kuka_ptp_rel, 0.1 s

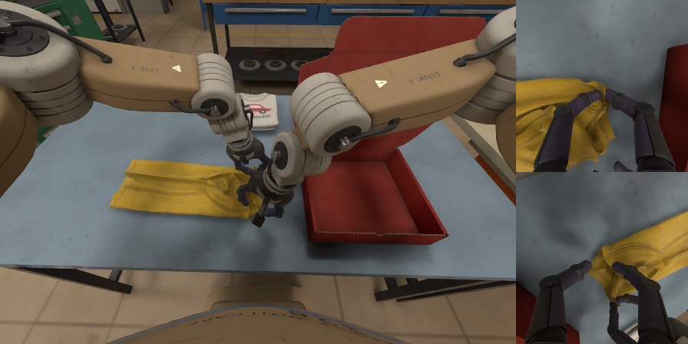R joints 104 4 -102 111 -62 -6 131, 332 8 50, 13 30 -95, 40 86 32, 31, tips 0 -24 146, 0 23 146. L joints 105 -2 -115 77 -53 9 -97, 462 7 28, 17 -22 -96, -4 -98 21, 2, tips 0 11 145, 0 -8 145. Torso joints 422. Base. Head 0 52. Camera 105 0 484, 61 0 -79, 0 -100 0

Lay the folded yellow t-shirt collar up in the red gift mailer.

R: PTP_REL {A1 -0.45, A2 1.70, A3 -0.10, A4 1.36, A5 1.27, A6 -1.09, A7 -2.94}
R: GRIP(31.1)
L: GRIP(0.0)
